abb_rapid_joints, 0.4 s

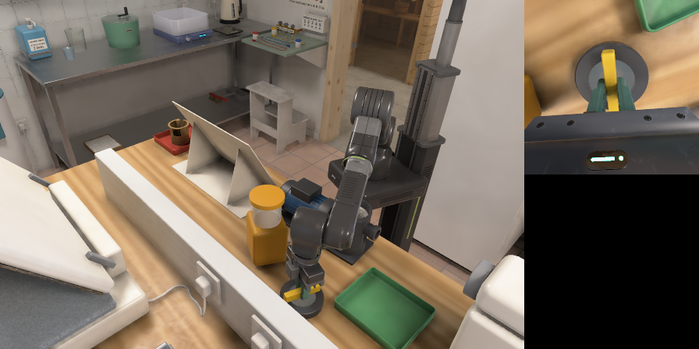R joints -47 62 45 0 73 46, 579 457 38, 0 0 -100, -2 100 0, 15. Torso joints 472. Base. Camera 918 1028 854, -30 -76 -57, -93 37 0
MoveAbsJ [-46.7,62.3,44.7,0.0,73.1,45.5], vmax, fine, tool0;
g_MoveTo 15.4;
Set_torso [472.1];
Set_base [0.0,0.0,0.0];

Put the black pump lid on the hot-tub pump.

MoveAbsJ [-46.8,57.7,42.9,0.2,79.2,43.8], vmax, fine, tool0;
g_MoveTo 0.0;
Set_base [-0.2,0.1,0.0];
